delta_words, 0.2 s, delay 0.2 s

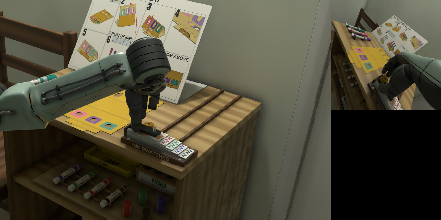R -25 478 949, 0 98 19, 1 -19 98, 34, tips 19 30 149, 31 82 150, 8 82 149, -13 48 80. Camera 537, 4 43 90, 100 -9 0

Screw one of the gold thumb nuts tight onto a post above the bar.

R right 0 tipaway 0 close 14t500506500i500491500m500493500r500500500
